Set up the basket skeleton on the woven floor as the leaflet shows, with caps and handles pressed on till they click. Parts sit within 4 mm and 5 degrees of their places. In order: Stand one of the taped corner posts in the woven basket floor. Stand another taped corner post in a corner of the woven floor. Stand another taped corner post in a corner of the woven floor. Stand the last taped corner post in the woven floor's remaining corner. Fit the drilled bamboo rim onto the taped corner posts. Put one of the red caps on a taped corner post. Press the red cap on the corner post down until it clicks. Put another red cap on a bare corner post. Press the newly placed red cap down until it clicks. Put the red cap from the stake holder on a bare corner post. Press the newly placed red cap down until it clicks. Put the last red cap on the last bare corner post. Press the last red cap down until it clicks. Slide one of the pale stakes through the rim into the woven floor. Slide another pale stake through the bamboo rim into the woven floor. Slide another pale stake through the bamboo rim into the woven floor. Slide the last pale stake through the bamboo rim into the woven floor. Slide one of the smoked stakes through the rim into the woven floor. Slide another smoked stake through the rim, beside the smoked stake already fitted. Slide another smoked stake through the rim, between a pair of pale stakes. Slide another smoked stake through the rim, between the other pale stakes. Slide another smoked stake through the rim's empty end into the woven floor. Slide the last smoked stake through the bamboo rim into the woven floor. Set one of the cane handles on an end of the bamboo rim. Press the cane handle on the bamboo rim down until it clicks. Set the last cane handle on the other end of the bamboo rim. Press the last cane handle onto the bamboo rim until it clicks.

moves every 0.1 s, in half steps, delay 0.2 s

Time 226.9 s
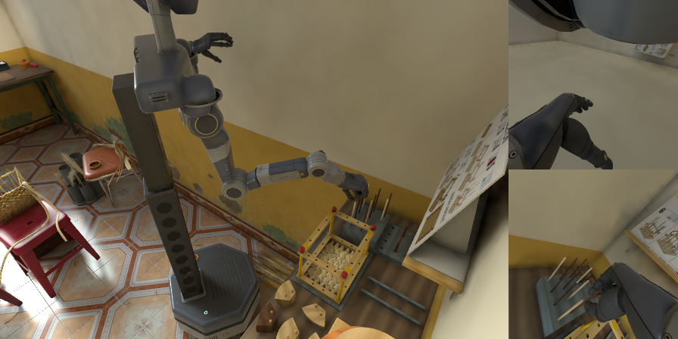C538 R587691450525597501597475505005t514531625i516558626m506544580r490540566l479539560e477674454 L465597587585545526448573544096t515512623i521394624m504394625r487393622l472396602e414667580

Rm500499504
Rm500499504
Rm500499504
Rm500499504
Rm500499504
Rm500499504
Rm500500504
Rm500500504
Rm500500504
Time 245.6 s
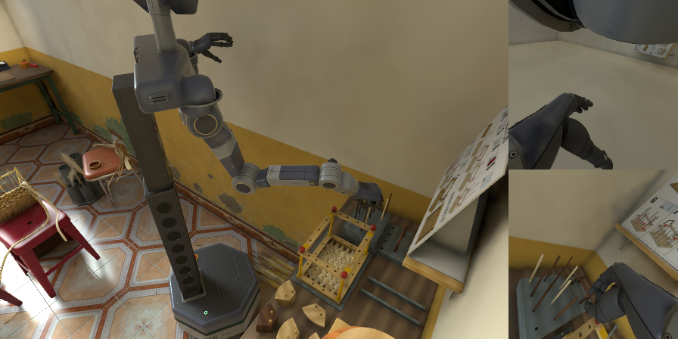C538 R599691443527596505596472504005t514530624i516558626m505543609r490540566l479539560e488669458 L465597587585545527448573544096t515512623i521394624m504394625r487393622l472396602e415667580

R515498528m500502504
Rm500502504
Rm500502504
R496498498m500502504
Rm500503504
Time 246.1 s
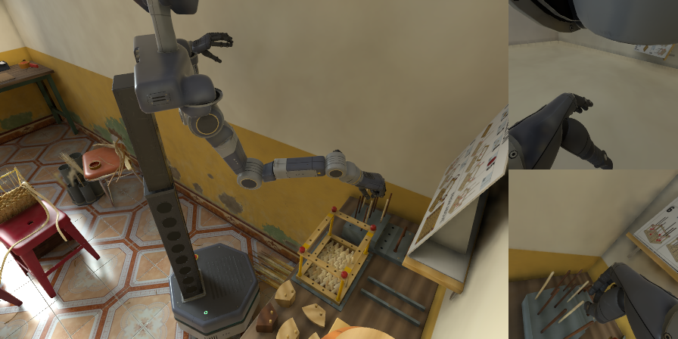C538 R603691450527596504596473504006t514530624i516558626m505545614r490540566l479539560e491668460 L465597587585545526448573544096t515512623i521394624m504394625r487393622l472396602e414667580

Rm500503504
Rm499503504
Rm499503504
R499498498m500503503
hold
R499502498
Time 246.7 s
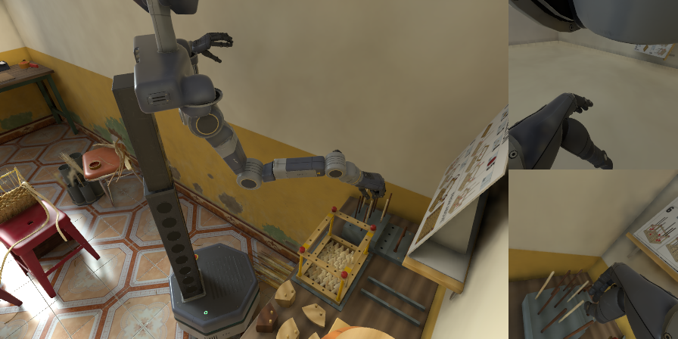C538 R603691451527596504596473504008t514530624i516558626m504549621r490540566l479539560e491668460 L465597587585545526448573544096t515512623i521394624m504394625r487393622l472396602e414667580

R504518500
R507532500
R504534500
R499532498
R494520499
R491510501
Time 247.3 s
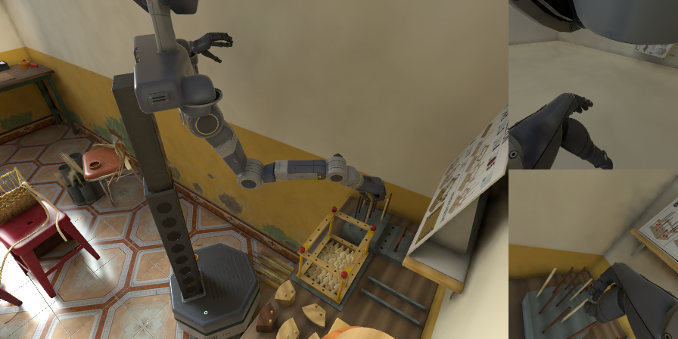C538 R604697451527596504596473504009t514530624i516558626m505550621r490540566l479539560e490668459 L465597587585545527448573544096t515512623i521394624m504394625r487393622l472396602e414667580

hold
hold
hold
Rt500501501
Rt501508498
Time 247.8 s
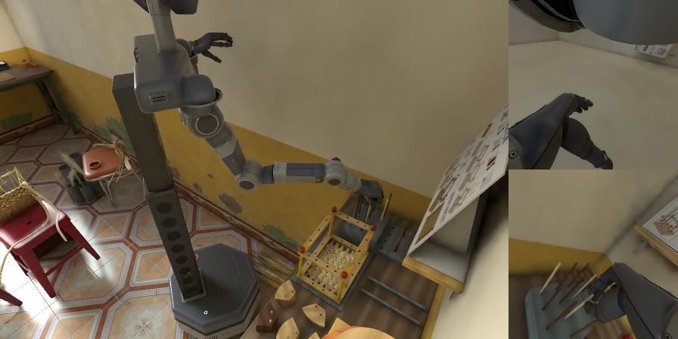C538 R603700451527596504596473504009t514530624i516558626m505550621r490540566l479539560e489669459 L465597587585545527448573544096t515512623i521394624m504394625r487393622l472396602e414667580

hold
Rt501509498
Rt501506498
Rt501505499
Rt501506498
hold
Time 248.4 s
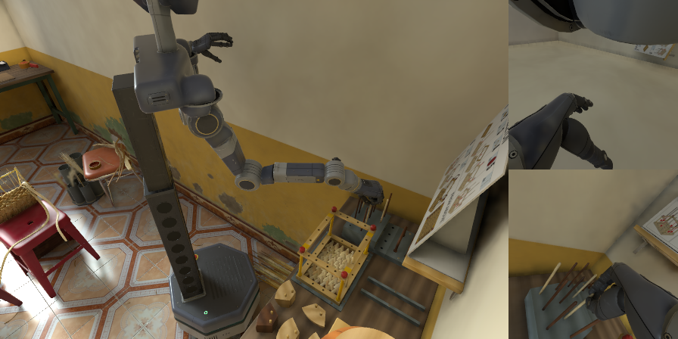C538 R603700451527596504596473504000t516540622i516558626m505550622r490540566l479539560e489669459 L465597587585545527448573544096t515512623i521394624m504394625r487393622l472396602e414667580

Rt500504499
hold
hold
R497474499
R497448499
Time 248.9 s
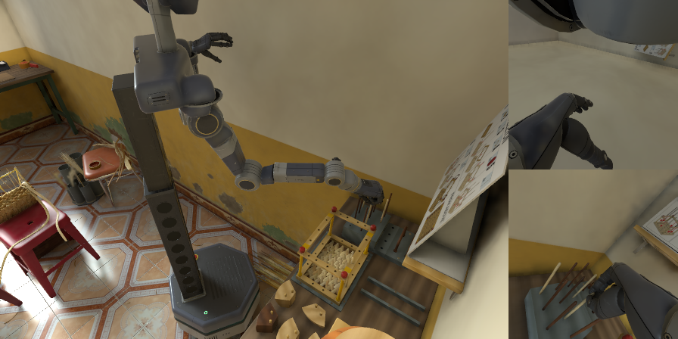C538 R603700451527596504596473504000t516542622i516559626m505550622r490540566l479539560e489669459 L465597587585545527448573544096t515512623i521394624m504394625r487393622l472396602e414667580

R497438499e516490514
R499436498
R500428500
R499418498
R498408497
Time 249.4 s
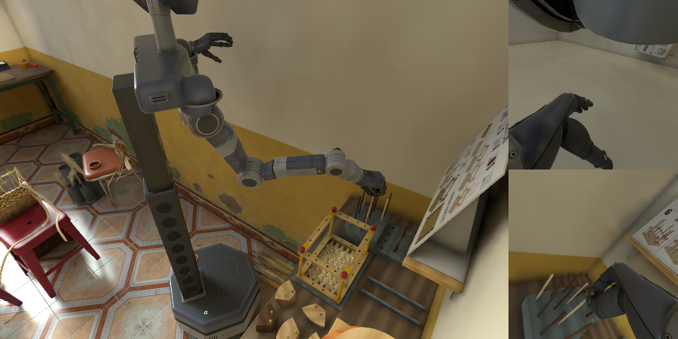C538 R603685451527596504596473504000t516542622i516559626m505550622r490540566l479539560e493666462 L465597587585545527448573544096t515512623i521394624m504394625r487393622l472396602e414667580

R498400497
R496398498
R492400495
R469414482
R444434464
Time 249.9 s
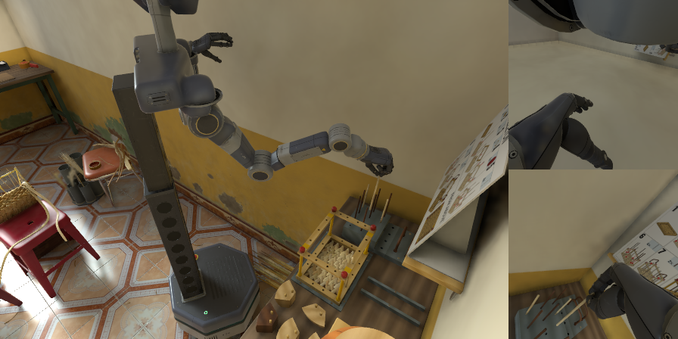C538 R603659451527596504596473504000t516542622i516559626m505550622r490540566l479539560e504659464 L465597587585545527448573544096t515512623i521394624m504394625r487393622l472396602e414667580

R425464453e491508494
R415488448500500500500e477520491
R411500445
R410502444
R411502445
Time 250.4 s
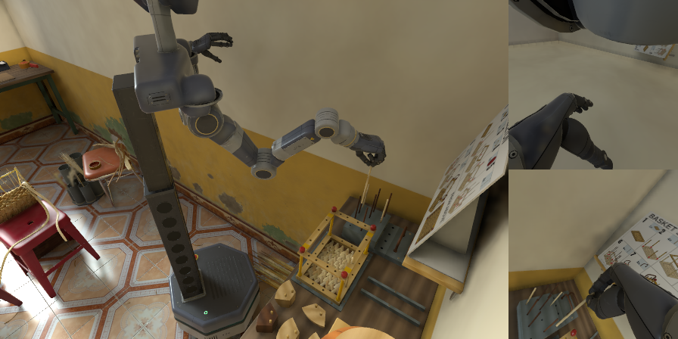C538 R585647440528596504596472504000t516542622i516560626m505550622r490540566l479539560e501662461 L465597587585545527448573544096t515512623i521394624m504394625r487393622l472396602e414667580

R411502445
R410502444
R408502445
R409502446
R414506446
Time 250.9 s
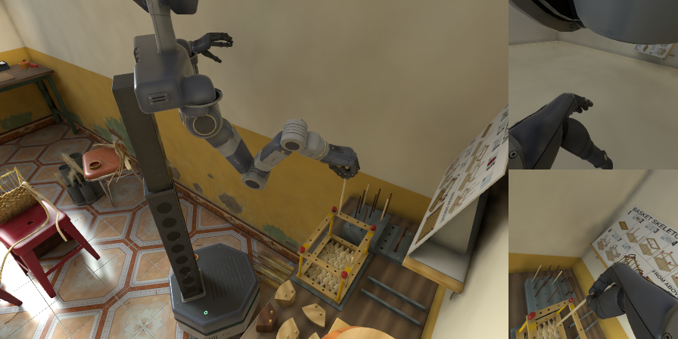C538 R561647426528596504596472504000t516542622i516560626m505550622r490540566l479539560e495667455 L465597587585545526448573544096t515512623i521394624m504394625r487393622l472396602e414667580

R425522453e479510485
R443538465
R466548479
R484546489
R495528496
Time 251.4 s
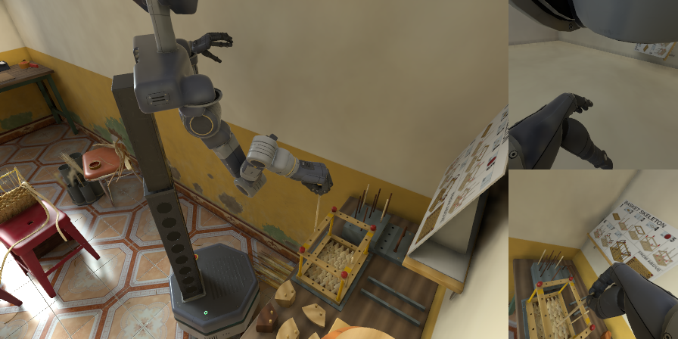C538 R541654414527596504596473504000t516542622i516560626m505550622r490540566l479539560e485671451 L465597587585545527448573544096t515512623i521394624m504394625r487393622l472396602e415667580

hold
hold
hold
hold
R496500498
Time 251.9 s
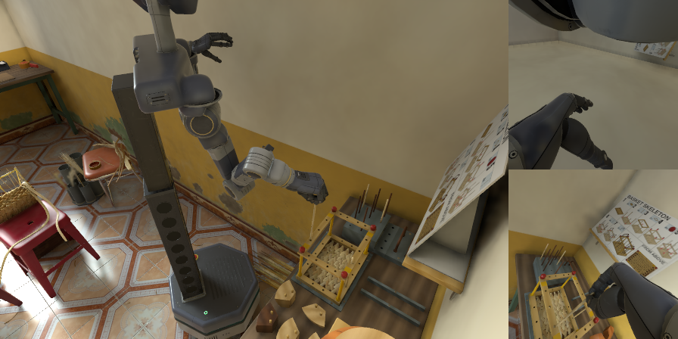C538 R540658414527596504596473504000t516542622i516560626m505550622r490540566l479539560e480673452 L465597587585545527448573544096t515512623i521394624m504394625r487393622l472396602e415667580

hold
hold
hold
R494502502502500499500
R492506503502500496500
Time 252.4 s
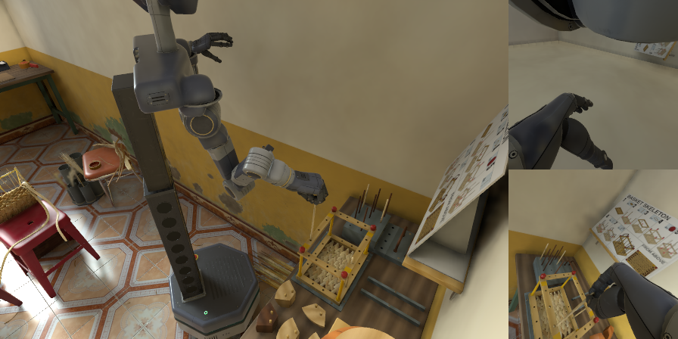C538 R540658413527596504596473504000t516542622i516560626m505550622r490540566l479539560e480673452 L465597587585545527448573544096t515512623i521394624m504394625r487393622l472396602e415667580

R493504500
hold
hold
hold
hold
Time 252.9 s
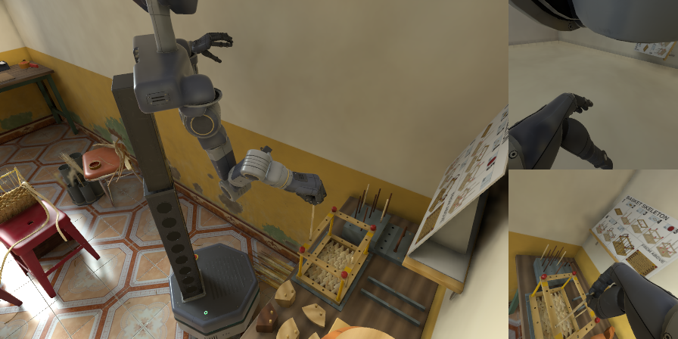C538 R539659414529596505596471504000t516542622i516560626m505550622r490540566l479539560e477674452 L465597587585545527448573544096t515512623i521394624m504394625r487393622l472396602e415667580

hold
hold
R499506498
R500512500
R500514500
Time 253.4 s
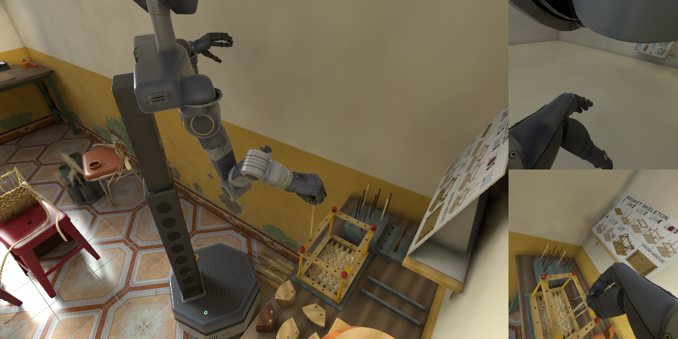C538 R539659414529596505596471504000t516542622i516560626m505550622r490540566l479539560e476674452 L465597587585545527448573544096t515512623i521394624m504394625r487393622l472396602e415667580

R497518499
R496524498
R496536498
R499558498
R499578498
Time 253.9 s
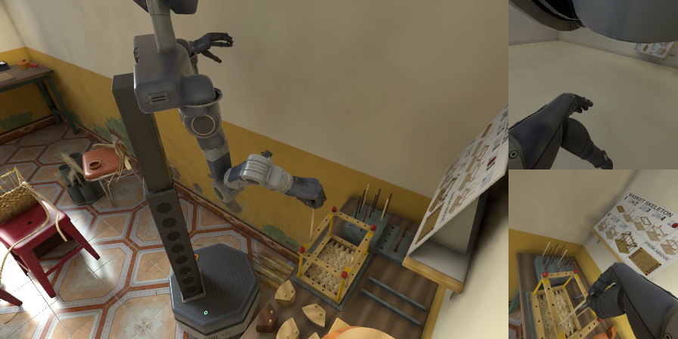C538 R540666414528596505596471504000t516542622i516560626m505550622r490540566l479539560e465676451 L465597587585545527448573544096t515512623i521394624m504394625r487393622l472396602e415667580

R497588499
R497590499
R499578498
R499560498
R500534500
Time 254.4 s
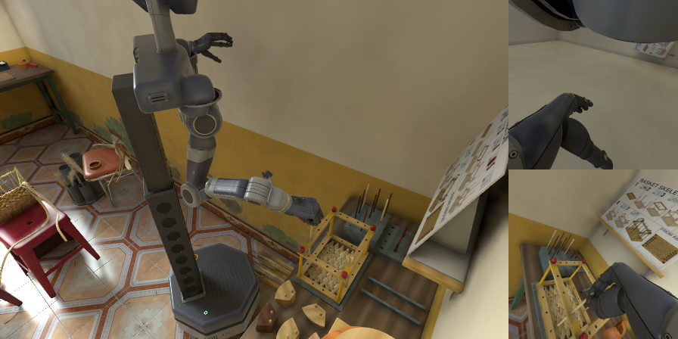C538 R540689414528596505596472504000t516542622i516560626m505550622r490540566l479539560e439673445 L465597587585545527448573544096t515512623i521394624m504394625r487393622l472396602e415666580

hold
hold
hold
hold
hold
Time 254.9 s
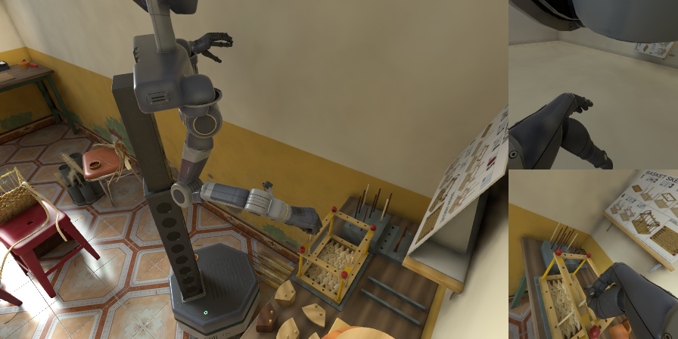C538 R540693414529596505596471504000t516542622i516560626m505550622r490540566l479539560e436672444 L465597587585545527448573544096t515512623i521394624m504394625r487393622l472396602e415667580

hold
R499504498
R499510498501500502500
R499514498
R499516498
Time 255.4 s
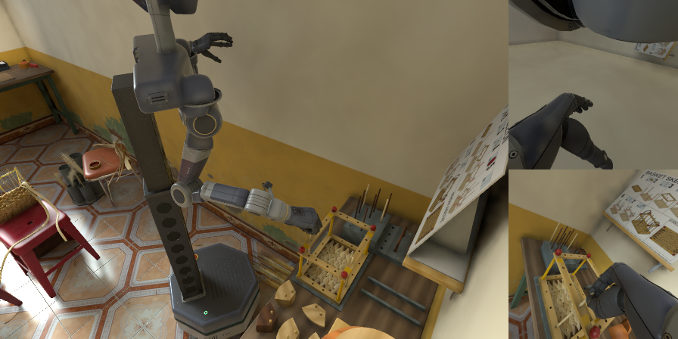C538 R540694414528596505596472504000t516542622i516560626m505550622r490540566l479539560e436672444 L465597587585545527448573544096t515512623i521394624m504394625r487393622l472396602e415667580

R499522498
R499524498
R497516499
hold
hold
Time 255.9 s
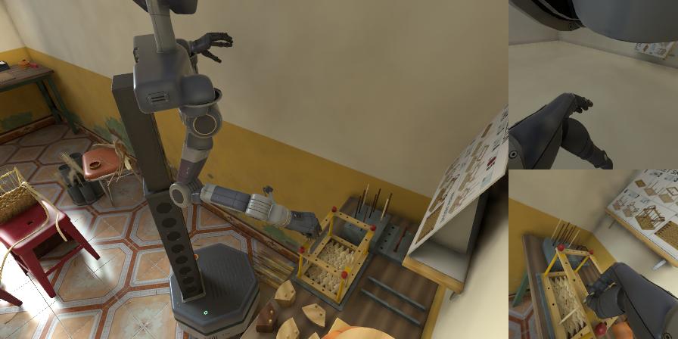C538 R540699414528596506596472504000t516542622i516560626m505550622r490540566l479539560e434671444 L465597587585545527448573544096t515512623i521394624m504394625r487393622l472396602e415667580

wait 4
Rt500498500i500499500
Rt501498499i500499500
Ri500499500
Rt501498500
Rt500496501i500501500
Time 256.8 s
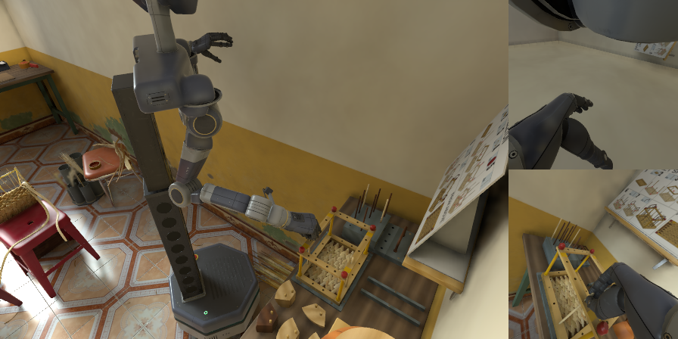C538 R540699414528596505596472504000t516540622i516559626m505550622r490540566l479539560e434671444 L465597587585545527448573544096t515512623i521394624m504394625r487393622l472396602e415667580

Rt499497501
Rt499497501
Rt499497501
hold
hold
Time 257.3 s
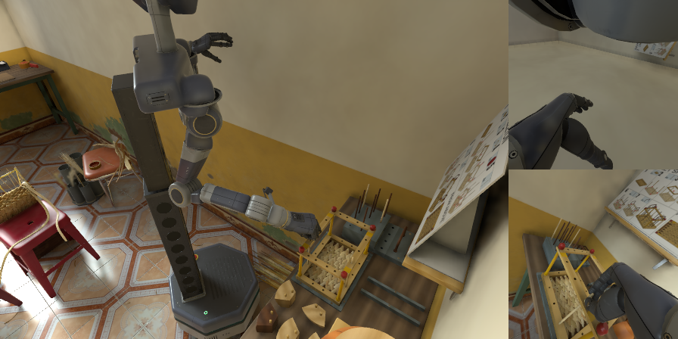C538 R540699414528596505596472504005t516535623i516560626m505550622r490540566l479539560e434671444 L465597587585545527448573544096t515512623i521394624m504394625r487393622l472396602e415667580

R503478498
R512458500
R538460516t499498500
R567472531t499497501
R585486541
R592494544
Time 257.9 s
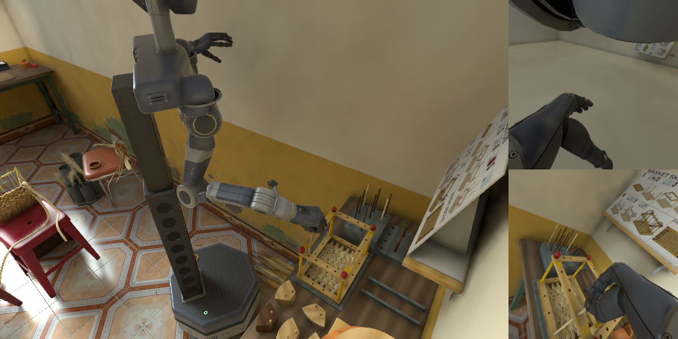C538 R550691418528596506596472504008t515532624i516560626m505550622r490540566l479539560e445675446 L465597587585545527448573544096t515512623i521394624m504394625r487393622l472396602e415667580

R591498546t500499500
R589498543t500499500
R589498543
R590498545
R590498545
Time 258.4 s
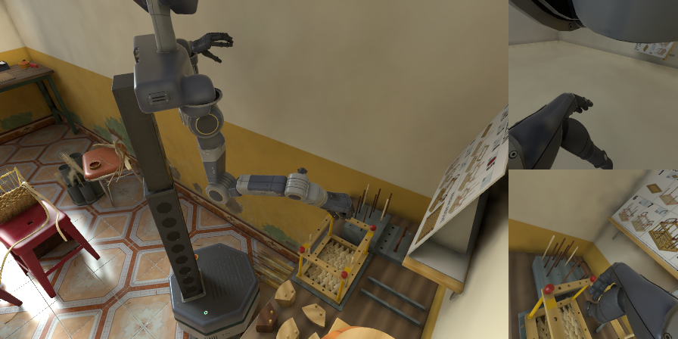C538 R574691430527596506596472504009t515531624i516560626m505550622r490540566l479539560e469675453 L465597587585545527448573544096t515512623i521394624m504394625r487393622l472396602e415667580

R590498545e576476534
R590498545
R588498546
R589498543497500499500
R587498540
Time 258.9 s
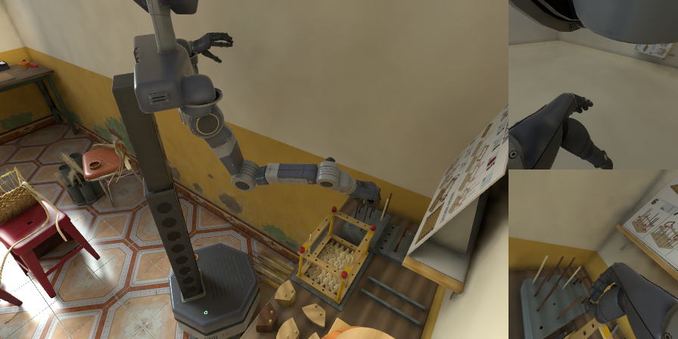C538 R600691443527596506596473504009t515531624i516560626m505550622r490540566l479539560e490668461 L465597587585545526448573544096t515512623i521394624m504394625r487393622l472396602e415667580

R575498536
R559498529
R533498515
hold
hold
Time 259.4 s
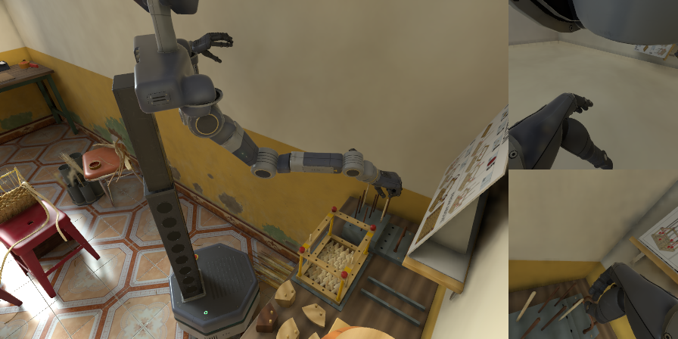C538 R618690452527596504596473505009t515531624i516560626m505550622r490540566l479539560e505658464 L465597587585545526448573544096t515512623i521394624m504394625r487393622l472396602e414667580

hold
hold
hold
hold
R502516499
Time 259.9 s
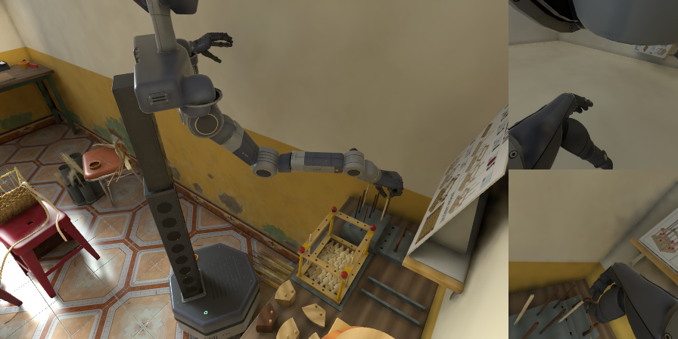C538 R618690452527596504596472505009t515531624i516560626m505550622r490540566l479539560e505658464 L465597587585545527448573544096t515512623i521394624m504394625r487393622l472396602e414667580

R503530498503502501500
R502530496
R501524497
R497522499
R496520500
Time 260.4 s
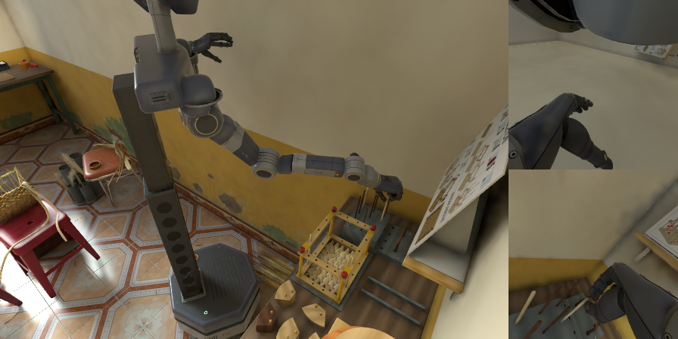C538 R619697451527596505596473503009t515531624i516560626m505550622r490540566l479539560e505659463 L465597587585545527448573544096t515512623i521394624m504394625r487393622l472396602e414667580

R494512502
R492504503
hold
hold
hold
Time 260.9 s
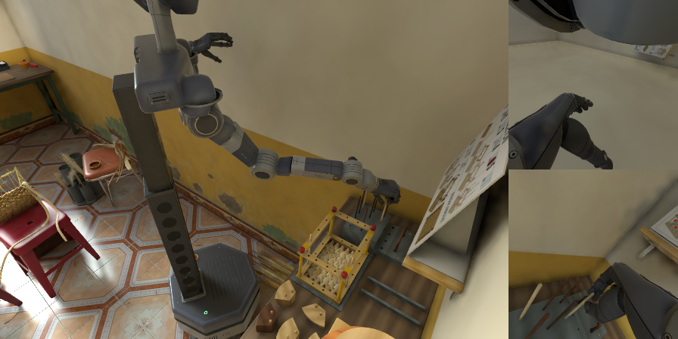C538 R618700452527596505596473503009t515531624i516560626m505550622r490540566l479539560e504660462 L465597587585545527448573544096t515512623i521394624m504394625r487393622l472396602e414667580

hold
Rt500504500
Rt500507498
Rt501507498
Rt501507498
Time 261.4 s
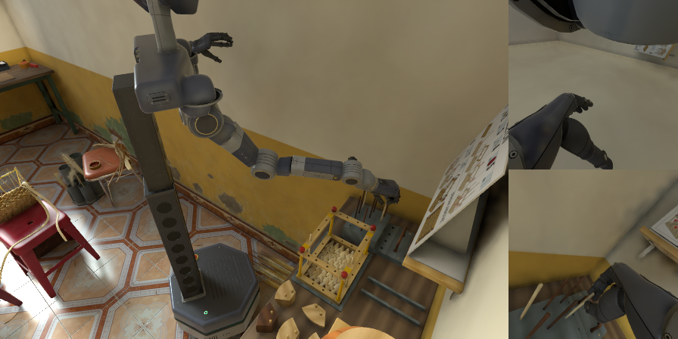C538 R618700452527596505596473503006t515534624i516560626m505550622r490540566l479539560e504660462 L465597587585545527448573544096t515512623i521394624m504394625r487393622l472396602e414667580

Rt501505499
hold
Rt501504499
Rt501504499
Rt500503500
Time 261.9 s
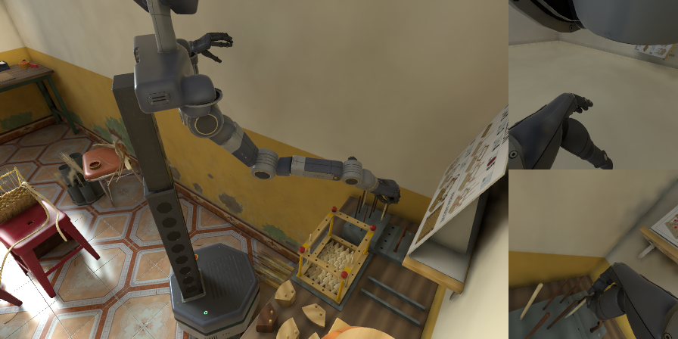C538 R618700452527596505596473503000t516541622i516560626m505550622r490540566l479539560e504660462 L465597587585545527448573544096t515512623i521394624m504394625r487393622l472396602e414667580

Rt500503500i500499500
hold
hold
R498472497
R498446497
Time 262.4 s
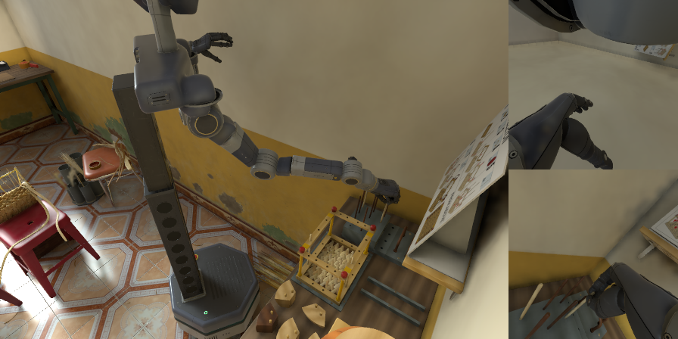C538 R618700452527596505596473503000t516543622i516561627m505551622r490540566l479539560e504660462 L465597587585545527448573544096t515512623i521394624m504394625r487393622l472396602e414667580

R497434499
R497432499e511486514
R500424500e517482515
R499416498e522478512
R499404498
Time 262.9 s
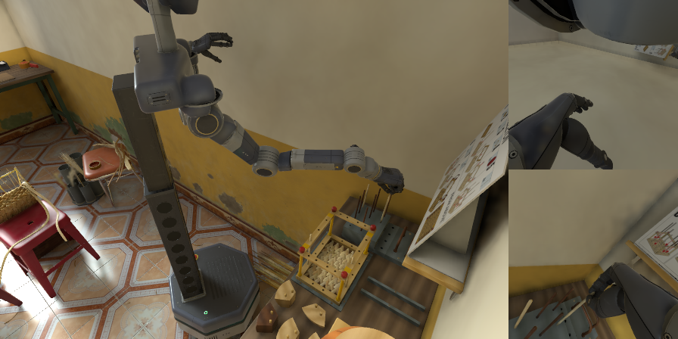C538 R618683452527596505596472503000t516543622i516560627m505551622r490540566l479539560e506657465 L465597587585545527448573544096t515512623i521394624m504394625r487393622l472396602e414667580

R498398497
R490398488
R479404475
R462432451
R443464429
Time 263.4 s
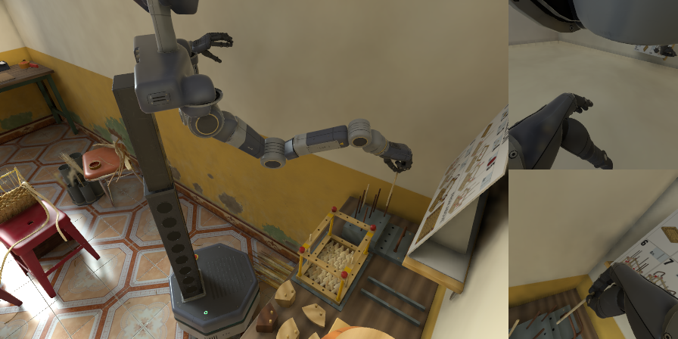C538 R615654448528596505596472503000t516543622i516560627m505551622r490540566l479539560e513650467 L465597587585545526448573544096t515512623i521394624m504394625r487393622l472396602e414667580

R436488418
R434498414e491516478
R434500414e492514477
R433502417e495514470
R434508419e494514468
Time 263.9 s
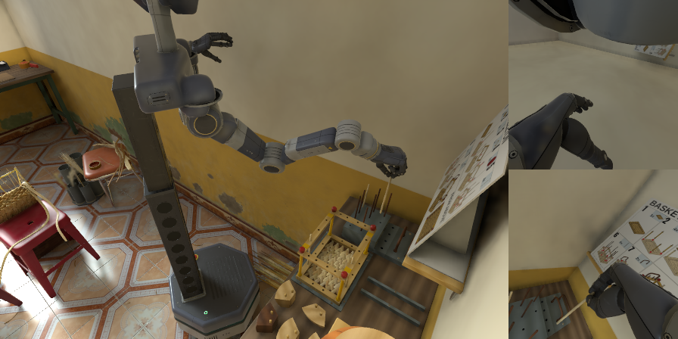C538 R599651428528596505596472503000t516543622i516560627m505551622r490540566l479539560e511653461 L465597587585545527448573544096t515512623i521394624m504394625r487393622l472396602e415666580

R441512426e493512471
R459528450
R481542477
R493530493
hold
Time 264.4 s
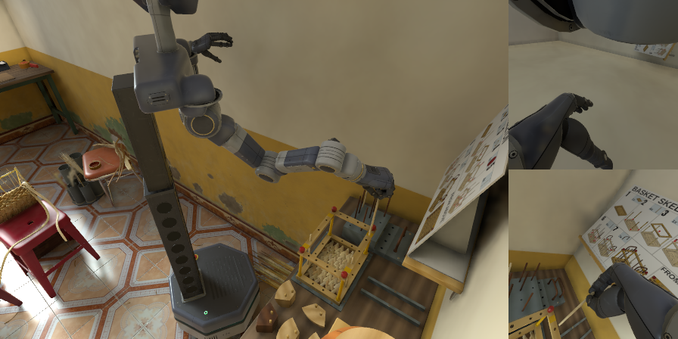C538 R587658412527596505596473503000t516543622i516560627m505551622r490540566l479539560e508658454 L465597587585545527448573544096t515512623i521394624m504394625r487393622l472396602e415667580

hold
hold
hold
hold
hold
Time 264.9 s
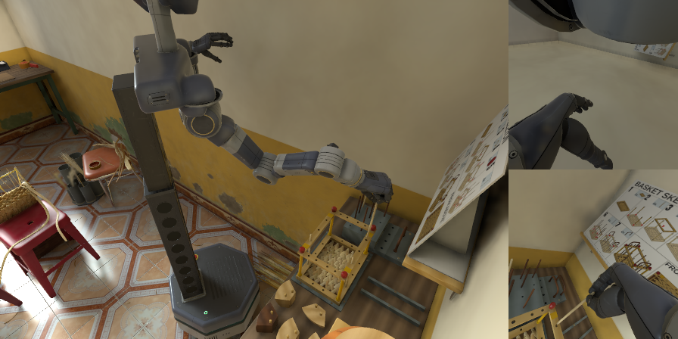C538 R587658413527596505596473503000t516543622i516560627m505551622r490540566l479539560e507658454 L465597587585545527448573544096t515512623i521394624m504394625r487393622l472396602e415666580

hold
R497502495
R496504493
hold
R496500498
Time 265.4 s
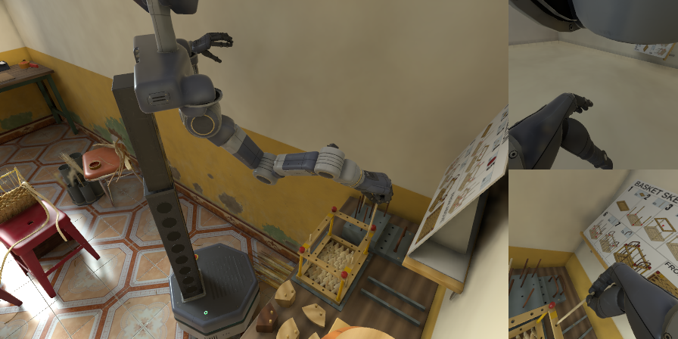C538 R586659412527596505596473503000t516543622i516560627m505551622r490540566l479539560e507659454 L465597587585545527448573544096t515512623i521394624m504394625r487393622l472396602e415667580

hold
R497498499
hold
hold
hold
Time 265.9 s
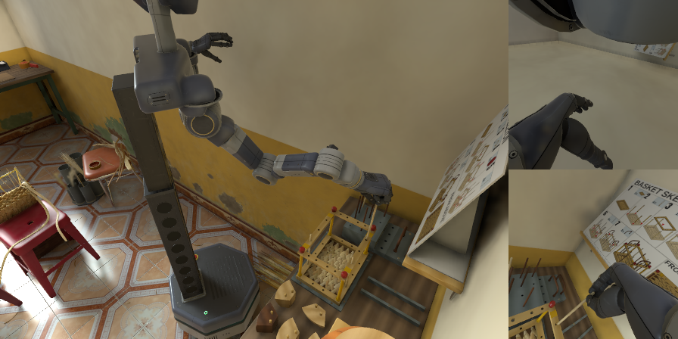C538 R586659412527596505596473503000t516543622i516560627m505551622r490540566l479539560e507659454 L465597587585545527448573544096t515512623i521394624m504394625r487393622l472396602e415666580

R498504501
R498508501
R498514501
R498518501
R497524499
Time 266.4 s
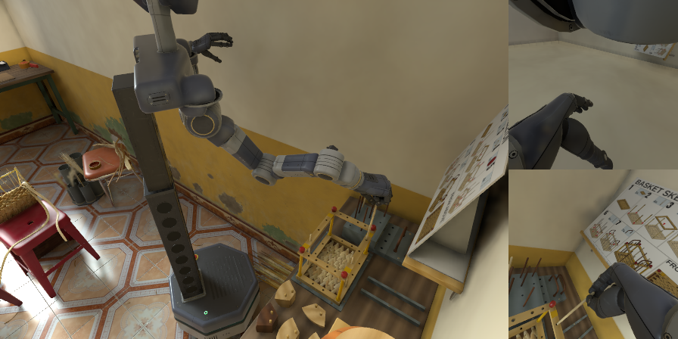C538 R586661412527596505596473503000t516543622i516560627m505551622r490540566l479539560e506660454 L465597587585545527448573544096t515512623i521394624m504394625r487393622l472396602e415666580

R497534499
R497558499
R497578499
R497590499
R497590499499500498500e464520506
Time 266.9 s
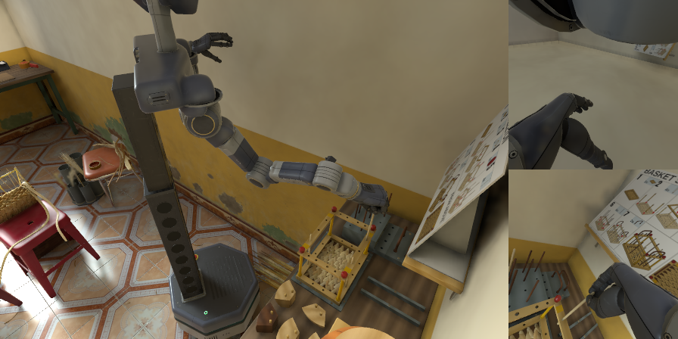C538 R586675412527596505596473503000t516543622i516560627m505551622r490540566l479539560e499664455 L465597587585545527448573544096t515512623i521394624m504394625r487393622l472396602e415666580

R497576499e473514505
R498558501
R498532501
hold
hold
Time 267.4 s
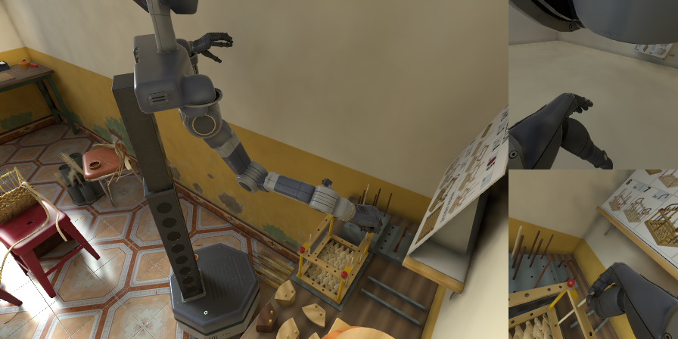C538 R586693412527596505596472504000t516543622i516560627m505551622r490540566l479539560e492668455 L465597587585545527448573544096t515512623i521394624m504394625r487393622l472396602e415666580

hold
hold
R499500498
hold
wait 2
R499500498501500502500
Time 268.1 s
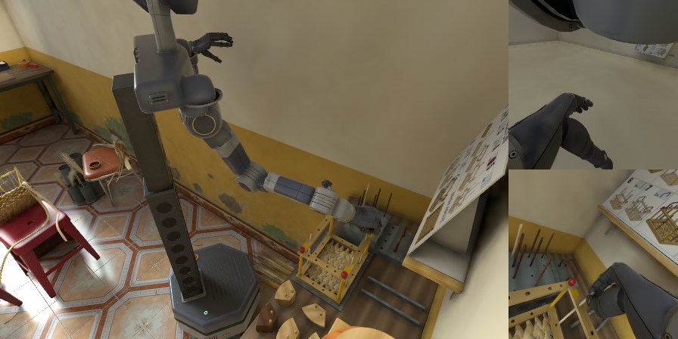C538 R586693412528596505596472504000t516543622i516560627m505551622r490540566l479539560e492668455 L465597587585545527448573544096t515512623i521394624m504394625r487393622l472396602e415667580

hold
R499502498503500501500
R499502498503500501500
hold
hold
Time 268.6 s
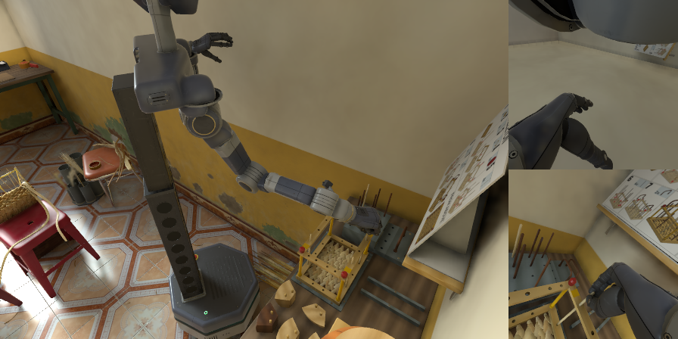C538 R587694412527596506596473503000t516543622i516560627m505551622r490540566l479539560e493668455 L465597587585545527448573544096t515512623i521394624m504394625r487393622l472396602e415667580

hold
hold
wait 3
R497504499
R497510499
R497514499
